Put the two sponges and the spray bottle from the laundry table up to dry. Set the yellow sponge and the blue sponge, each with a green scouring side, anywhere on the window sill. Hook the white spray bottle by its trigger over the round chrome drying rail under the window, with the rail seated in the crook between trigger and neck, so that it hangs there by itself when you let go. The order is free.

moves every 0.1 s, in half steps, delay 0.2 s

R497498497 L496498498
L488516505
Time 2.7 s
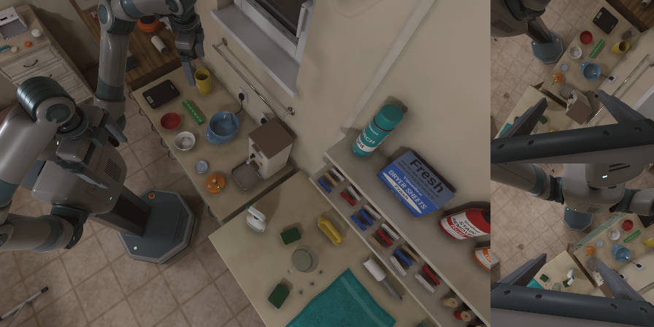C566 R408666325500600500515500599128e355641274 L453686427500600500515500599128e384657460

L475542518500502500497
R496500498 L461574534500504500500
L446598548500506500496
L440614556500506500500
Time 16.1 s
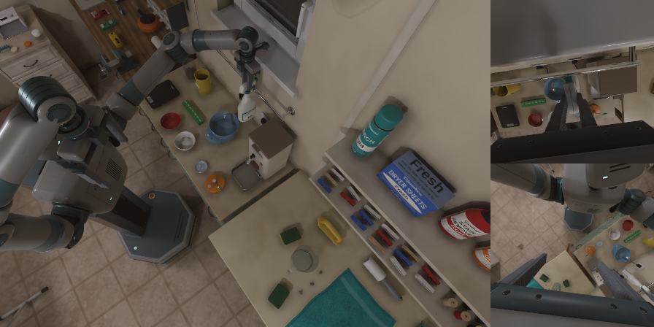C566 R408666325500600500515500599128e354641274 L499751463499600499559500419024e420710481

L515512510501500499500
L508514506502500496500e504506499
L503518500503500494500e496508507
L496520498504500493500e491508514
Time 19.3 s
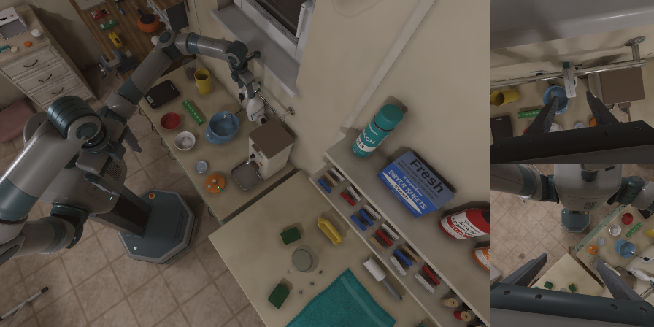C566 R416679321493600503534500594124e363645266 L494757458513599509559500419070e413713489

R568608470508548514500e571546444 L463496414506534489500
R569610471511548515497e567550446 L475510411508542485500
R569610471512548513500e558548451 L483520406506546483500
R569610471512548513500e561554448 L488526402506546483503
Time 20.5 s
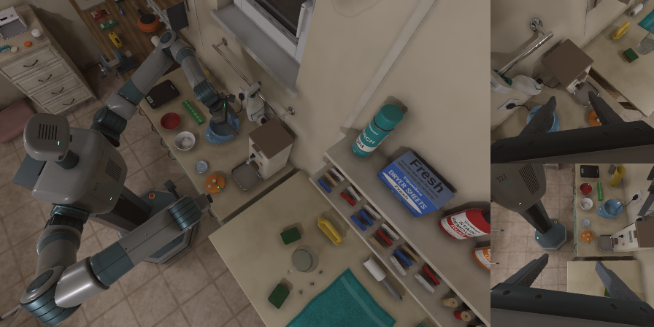C566 R451730310484593532590500544114e389668243 L486764414542591500499500400081e415713487

R580608483518548502500e540576455 L487530392495546480500
R583608483517548501497e538582453 L487530392494546481500
R583606483518548499500e537578460 L487530392492546480500
R583608483518548499500e535584462 L485530393491546481504
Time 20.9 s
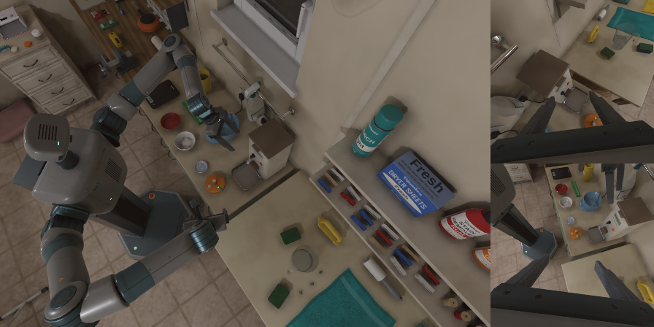C566 R466750307493589545599500515111e397683233 L485770395551585485471500404085e420716484

R584606485518550499500e534588463 L484530392489548483500
R585606486519550496497e529584467 L485528393489548483500
R588606486517550495500 L485530393486546483500
R588606486517548492500 L483530393485546484504
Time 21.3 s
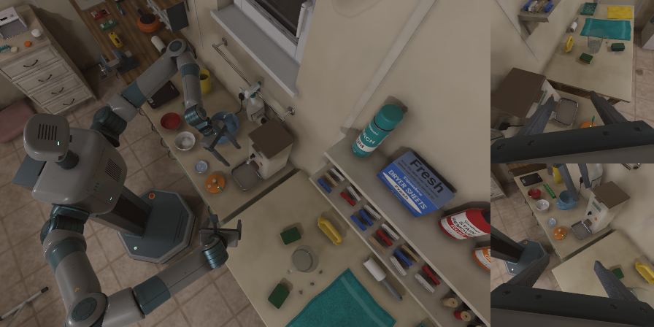C566 R480768305506584554599501488108e402696227 L483776378553578467447500415089e424720481

R590606488517548492500 L480530393485546484500
R590604488517548492497 L480530393485546487500
R590604488516550491500 L480528393485546487500
R590604488515550489500 L480528393483546488504e535538462
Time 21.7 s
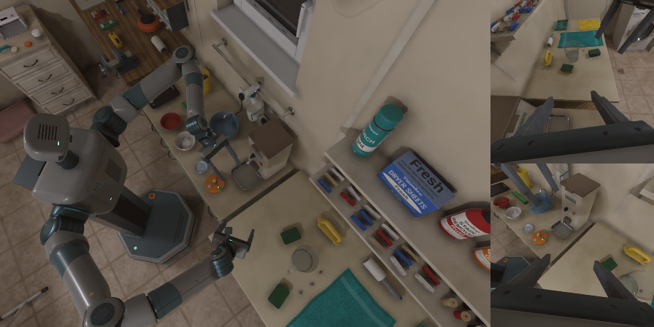C566 R495785303523578558592501462105e407707225 L481781360548571449427500431093e429727478

R591604486516550488500 L481528395481546488500e534538463
R592604488515550486497 L478528395479546489500
R591604489513550485500 L478530397481546491500
R592604490512548486500 L477528402482544492503
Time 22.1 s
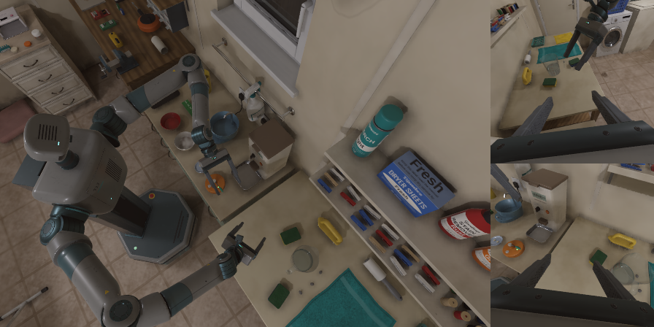C566 R508800302540572556581501441102e411715226 L479785345539564434414500449097e433731473

R591602489510548485500 L480524412483540494500
R591602489509548483497 L484518433486530494500
R591600489509548483500 L490508460
R582590489508546482500
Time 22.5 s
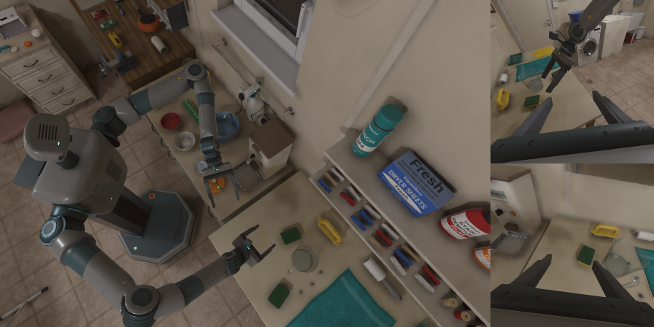C566 R523818300559565548562501422099e419725233 L476790330523556420404500472100e439735465

R570574493505540485500e548576578 L496498496497502500500
R550552495503528489500e531560556
R527528497502516493500
hold
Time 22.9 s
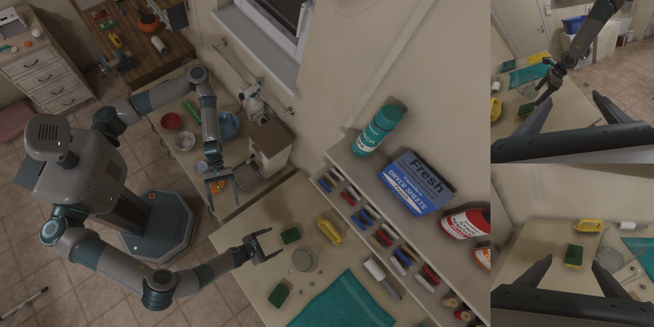C566 R537834298575557534541501409099e428738247 L475791326520553417403500477100e441736462

hold
R499498499499502499500
hold
R499498501
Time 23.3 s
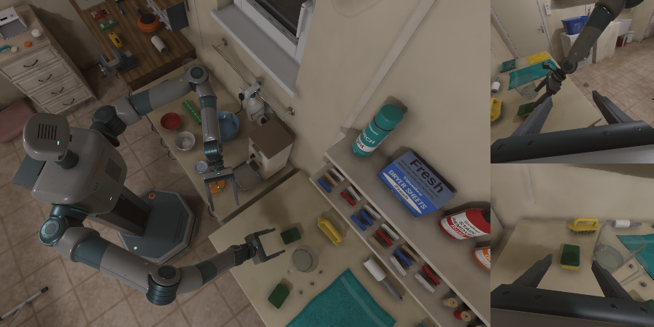C566 R538835298576556532538500407099e429740249 L475791326520553417403500477100e441736462

hold
hold
hold
R496496498 L494498497
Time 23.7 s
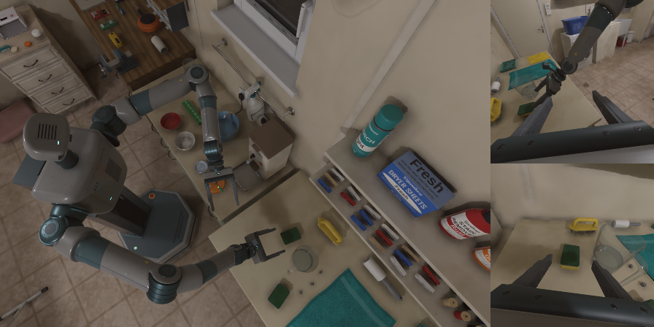C566 R539835298577556531537500407099e430739250 L475791326520553417403500476100e441736462

L495500494
R496496498
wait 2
R497496500 L496498498
hold
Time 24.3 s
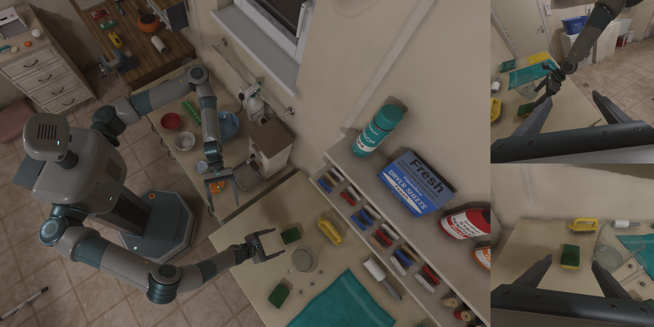C566 R538835298577556531537500407099e430739250 L475791326520553417403500476100e441736462

R497498500500500500496
R510512505
R524532511500500500494 L496498498
R536550518
R542558521500498500497
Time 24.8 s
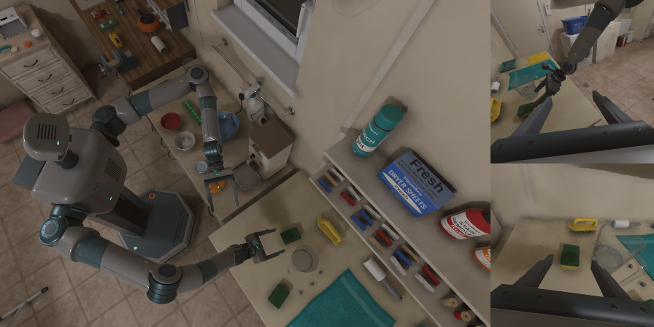C566 R539836298577556531537500407092e430740250 L475791326520553417403500476100e441736462

R543560523
R543560520501498499497
R540556520
R535552514
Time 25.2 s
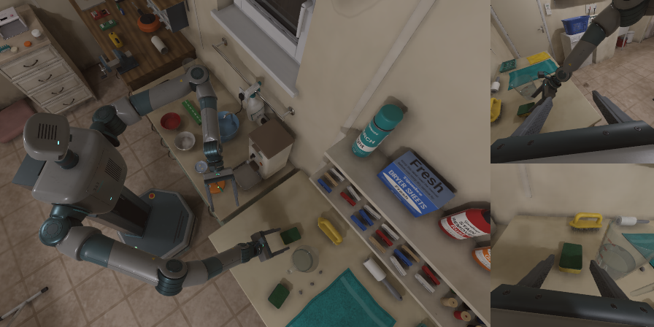C566 R547847303576557532539500408086e431757257 L475791326520553417403500476100e441736462

R524538508
hold
hold
R496498501499500499464
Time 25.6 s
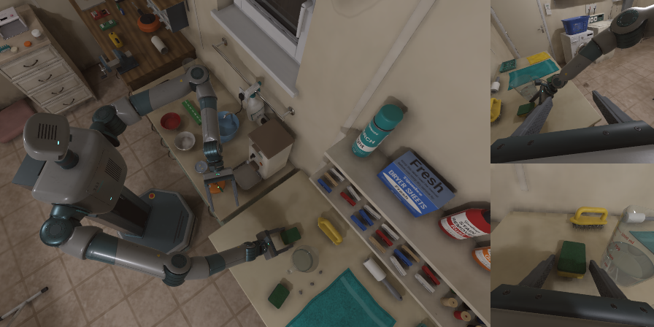C566 R552854304576556532539501408086e430770262 L475791326520553417403500476100e441736462

hold
hold
hold
hold
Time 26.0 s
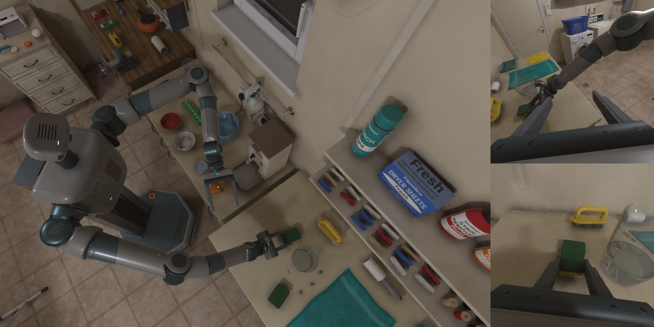C566 R553854304576556532539500408053e430772263 L475791326520553417403500477100e441736462

hold
R496496501500500500497
hold
hold
R494496503
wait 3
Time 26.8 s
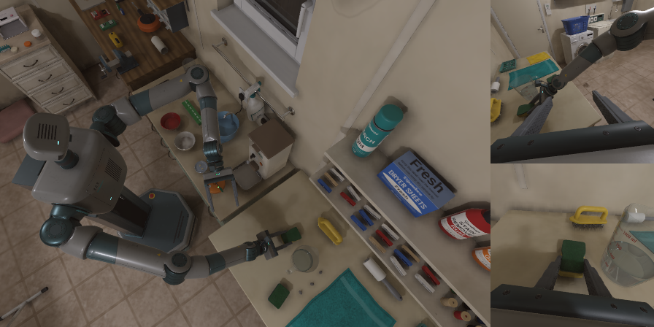C566 R553854304576556532539500408051e430772263 L475791326520553417403500476100e441736462

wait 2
R485466498501498499490
R470436495501494499490
R454408488500490500500
R440402488500486500500
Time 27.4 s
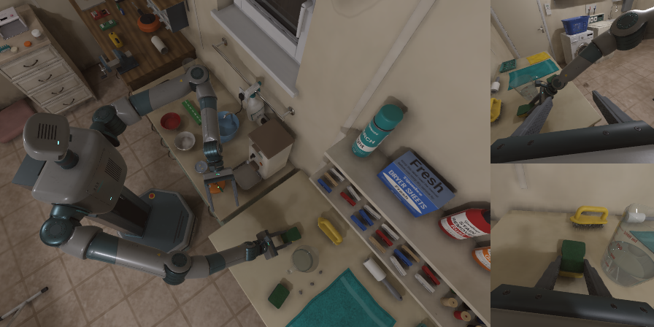C566 R552853305576556533539500408045e431767260 L475791326520553417403500477100e441736462

R439418494501482501500
R456448497501484501500
hold
hold
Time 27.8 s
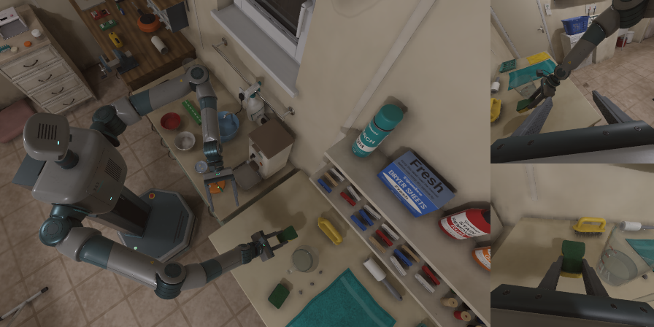C566 R545840303575556537544500410044e430753251 L475791326520553417403500477100e441736462

hold
hold
hold
R473484503500486500500
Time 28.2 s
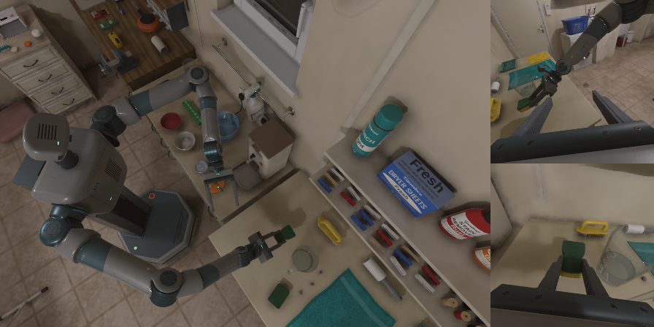C566 R542837303572556540548500413044e428752247 L475791326520553417403500477100e441736462

R450470505500472500500
R433458505500460500500
R425450504501454499500
R422448504501452499500
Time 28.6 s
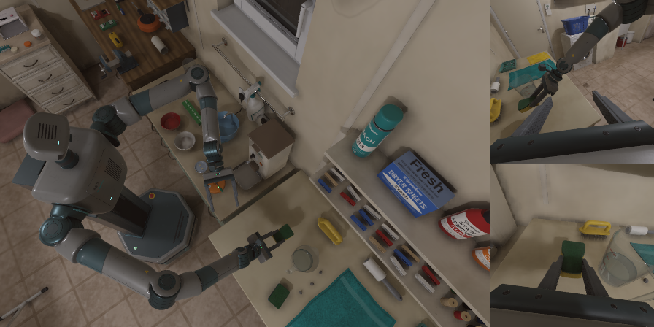C566 R539836303570556544553501415044e426753243 L475791326520553417403500477100e441736462

R419446504501450499500
R419446507501450499500
R418448506501450499500
R418448506501450499500
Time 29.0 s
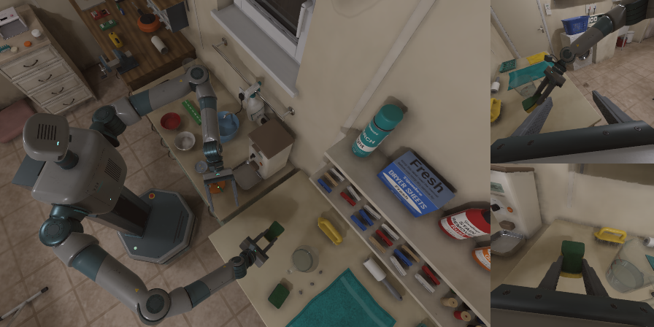C566 R528829304557556560573501431044e418758230 L475791325520553417403500477100e441736462

R416450507500450500500
R416450504500450500500
R416450504500452500500e495488491
R416450504500452500500
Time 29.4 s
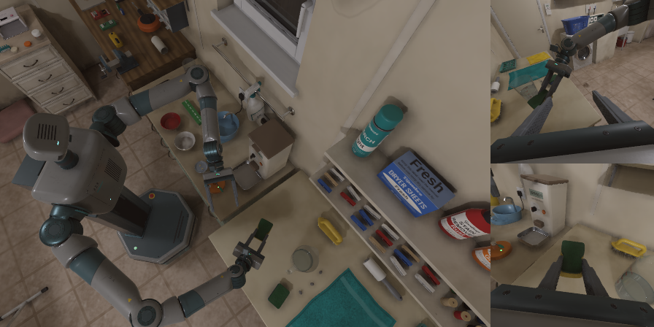C566 R515821305539556573588500453044e413760224 L475791326520553417403500477100e441736462

R416448504501450501500
R415450503501450501500
R416450501501450501500
R416450501500450500500
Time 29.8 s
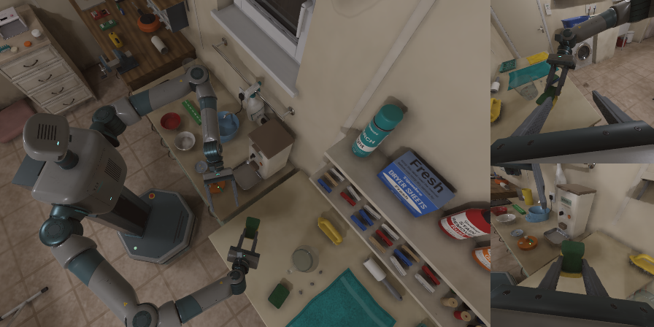C566 R501813305516556581598500481044e411757221 L475791325520553417403500477100e441736462

R417450498500452500500
R421452500500454500500
R428458499501458501500
R450470500501470501500
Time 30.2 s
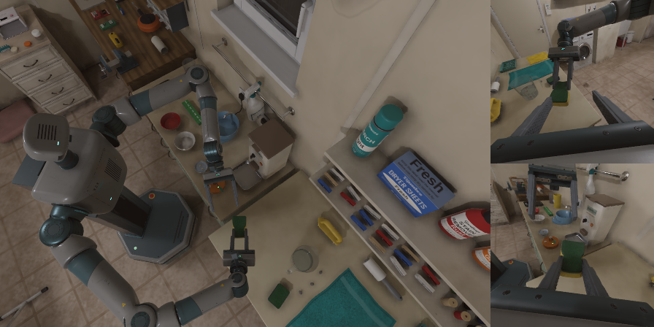C566 R488805305494556582600500507044e412754221 L475791325520553417403500477100e441736462

R472482499
hold
hold
hold
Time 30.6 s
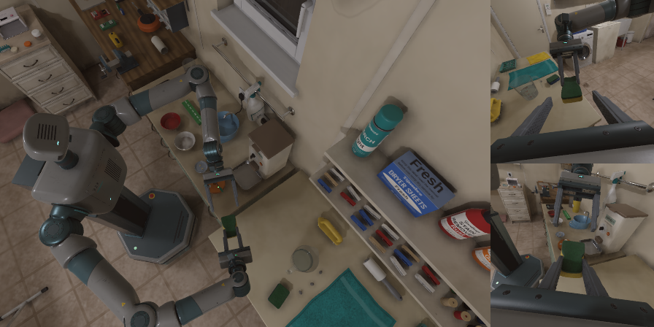C566 R481801304482556581597500522044e412753222 L475791326520553417403500477100e441736462

L497500497500500500495
L502514479
L507528458500500500491
L511540438
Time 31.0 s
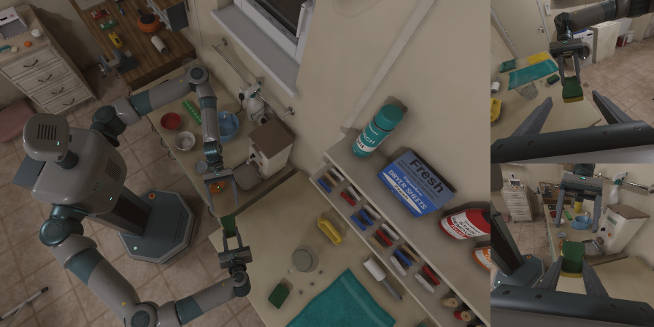C566 R480801304481556581597500523044e413753222 L475791325520553417403500476099e441736462

L512546431500500500496
L514544433
L512538442e529526437
L506526462
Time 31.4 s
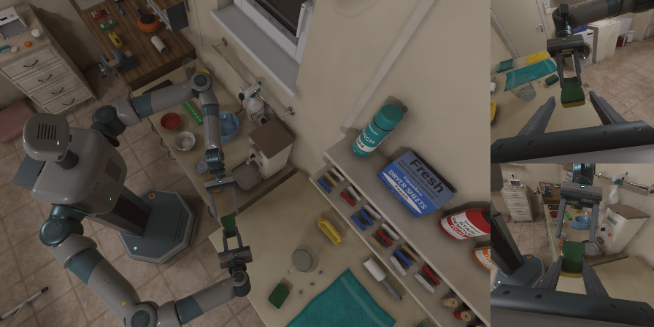C566 R480801304480556581597500523044e413753222 L477796317519553417403499477086e446741454

L501512480
hold
L497500500499500499464
R497498503
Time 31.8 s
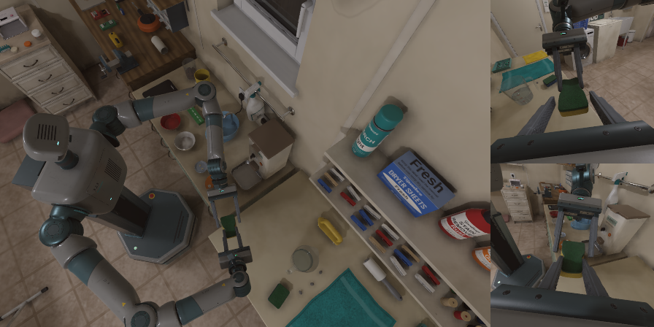C566 R480801304480556581597500523044e413753222 L479802310519553418403500477086e449745447

hold
R497498503500500500503
hold
R496498501500500500497 L497498500500500500497
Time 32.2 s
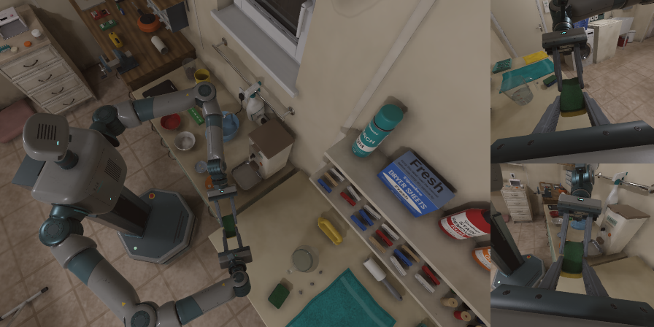C566 R480801304481556581597500523044e413753222 L479802310520553417403500477052e449745446

hold
R497498500499500499495
hold
L496498501
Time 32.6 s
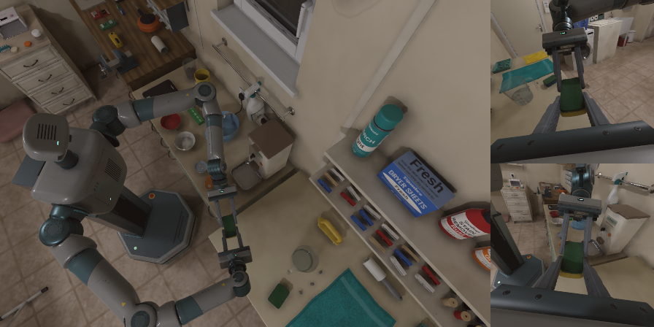C566 R480801304481556581597500523047e412753222 L479802310520553417403500477051e449745446

R497498503500500500500
hold
R497498503500500500496
R497498503500500500509
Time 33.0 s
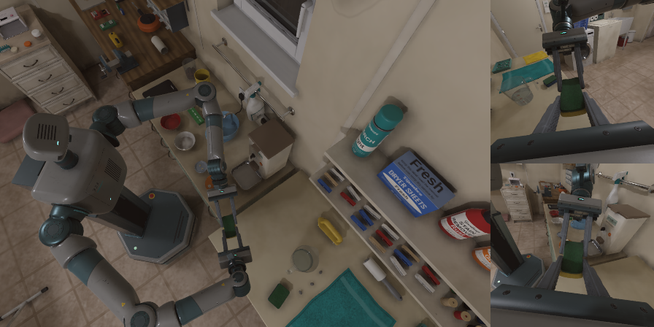C566 R480801304481556581597500523046e412752222 L479802310520553417403500477051e449745446

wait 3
R497498500500500500497
L499498501
hold
hold
L497498503
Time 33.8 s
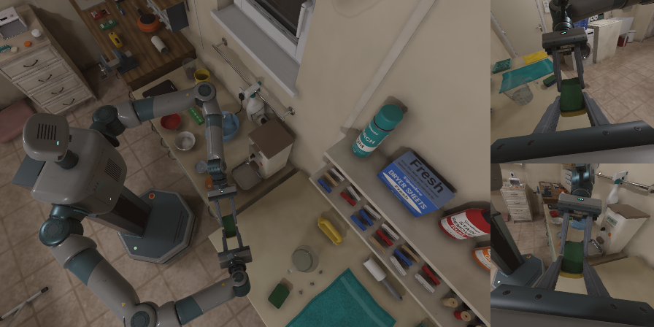C566 R480801304481556581597500523047e412753222 L479802310520553417403500477051e449745446

hold
R497498503
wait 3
R497498500500500500538
hold
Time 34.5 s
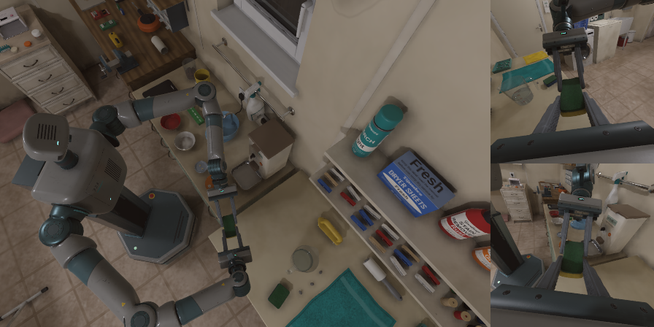C566 R480801304481556581597500523047e412753222 L479802310520553417403500477051e449745447

hold
hold
hold
hold
R502494487500504500503 L494490517501498499500
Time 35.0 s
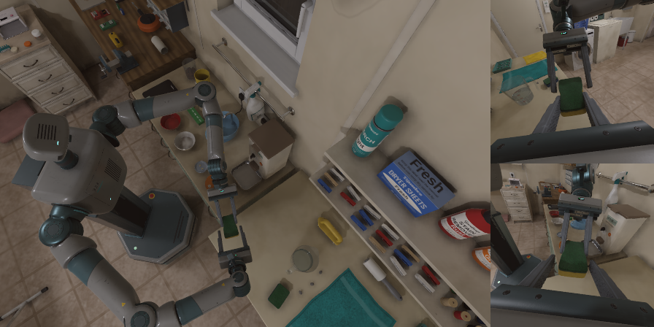C566 R480801304481556581597500523085e412753222 L479802310520553417403500477051e449745447

R511488459499510499500e493490490 L489474543501492499500
R521486437497518500500e485488481 L490456577500484500500
R526490432496524498500e480488475 L494440604501474501500
R528498442496530498504e473494471 L501430622501466501500
R531506454496538498500e464498465 L510426631500458500500
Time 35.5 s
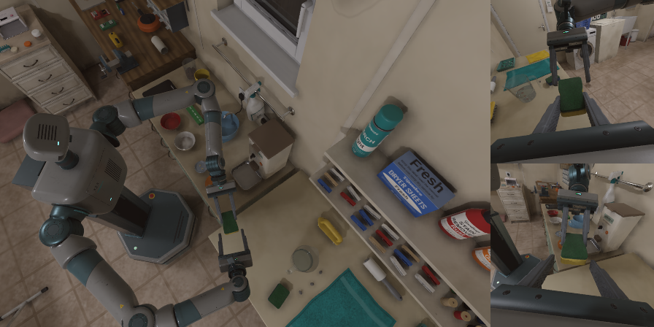C566 R482800299484556581598500519088e411751220 L479799315523553418404500473051e446745452

R532510462497546500500e456500459 L518424634500454500500
R534516466497550500500e456498459 L522424635500452500500
R532520467497552500504 L524424637500452500500
R534522469497552500500 L524424637500452500500
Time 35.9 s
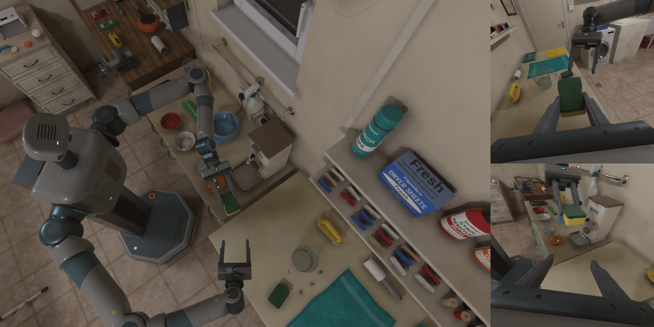C566 R488801290503558581600500496092e403750212 L480786338541554426413500451051e435743473

R534522469497554500500 L524424637500452500500
R535526467497552500500 L523422639500450500500
R535526467497552500503 L522424641500450500500
R535526467497552500500 L522424641500450500500
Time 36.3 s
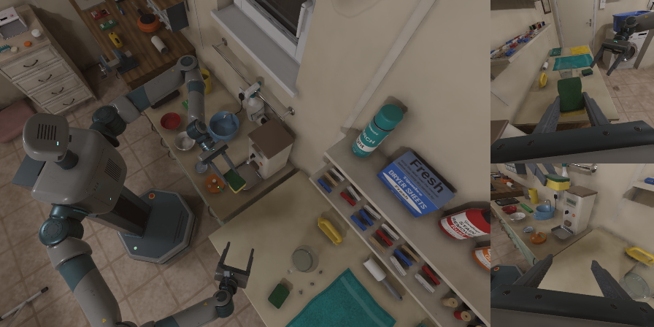C566 R494805285526560576594500467096e396749206 L484774360559553440429500430051e424739485

R535526467497552500500 L521424639501452499500
R534526466499552501500 L519424641501452499500
R531526466499552501504e512434510 L518424639501452501500
R529526467499552501500e530408527 L518424639501452501500
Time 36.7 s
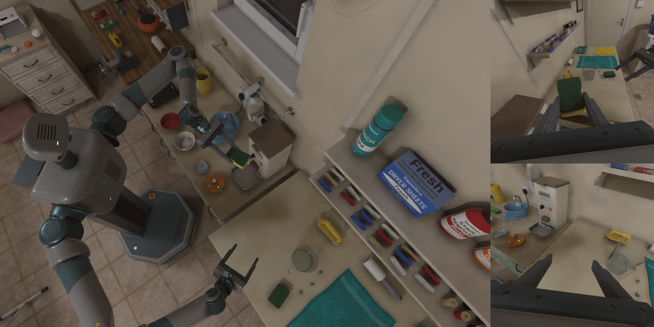C566 R499809280544561566583500444099e393746204 L487764380572553455448500415051e417735492

R527522470499546501500e540396540 L516432622500456500500
R519516477499534501500e541410544 L510452592500468500500
R512508483499522501500e535430541 L506468560500478500500
R506504489499514501500 L504476540500486500500
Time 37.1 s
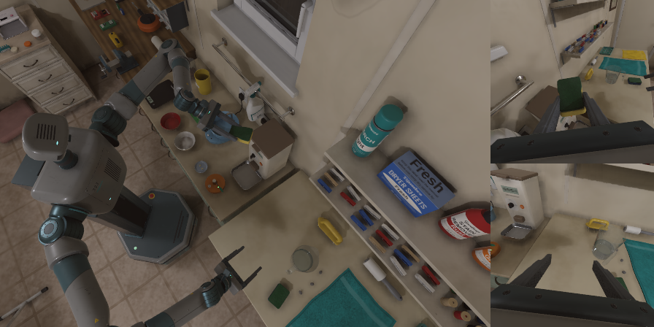C566 R505814275560562551564500423103e396734206 L490752402581553475471500404051e408731497

R503504492499512501503 L502480531501488499500
R503504492499512501500 L500480530501488499500
R505502490500512500500e528462536 L500482530501488499500
R505500490499512499500e519480523 L500482530500488500500
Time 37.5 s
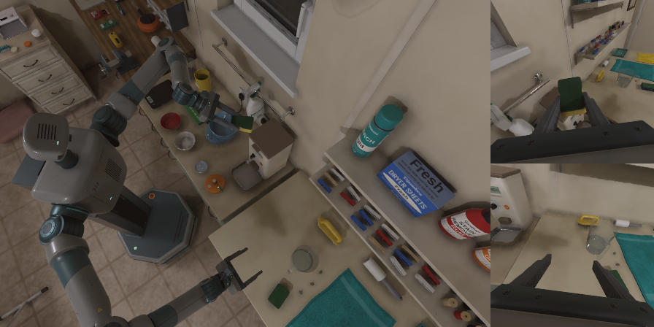C566 R507815273565563543555501417106e402721214 L491747411583553485482500402051e406730499

R505502490499512499500e512496513 L500482530500490500500
R505506487499512501500e510506507 L502480531500488500500
R508508485499516501500e510508507 L503476541500486500500
R509510483499520501500e511506509 L504470551500482500500
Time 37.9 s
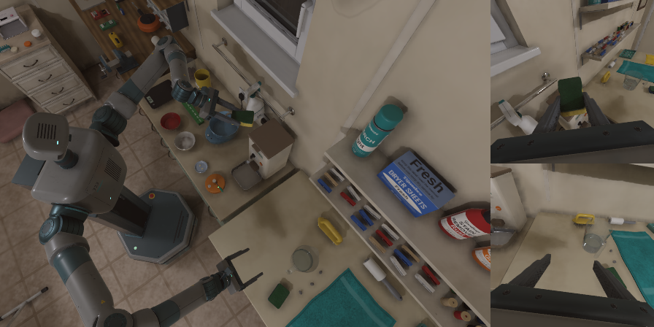C566 R508816272568562539550500414106e404718217 L491745415584553489487500401051e405729499

R509512483499522501500e515506513 L505466561500480500500
R511514482499524501503e518506516 L503464565500478500500
R516516477499532501500e523506522 L506454585500470500500
R520522468500540503500e531508531 L508440608501462499500
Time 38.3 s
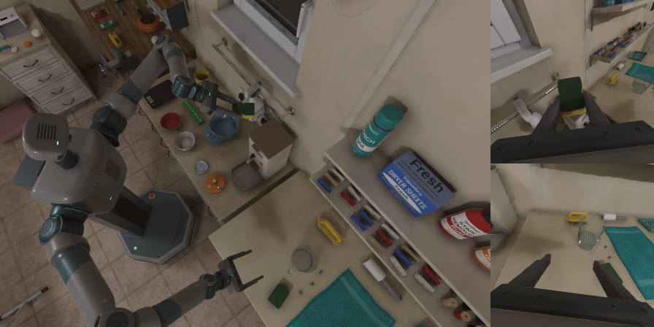C566 R510817269571563532542500409106e405718218 L492741423585553497496500400051e403728500

R523524463500548503500e537510537 L510430625501456499500e490476501
R524528461498552504503e538522535 L509424636500452500500
R524528461498552504500e536530532 L508424640500450500500
R523528460498552504500e533542527 L508424640500450500500
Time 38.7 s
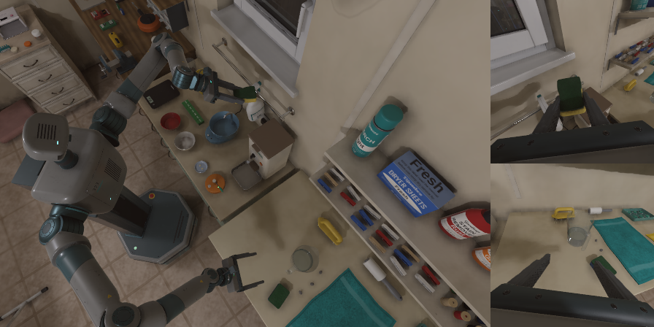C566 R513821265575564518523501403109e409719222 L494733438584553512514500401051e401726501

R520528460500552503500e530558521 L509426639503450500500
R520528460500552503504e529566519 L512428636503450500500
R518528461500552503500e528572521 L521442625503456500500
R518528461500552503500e526578522 L533460612501466499500
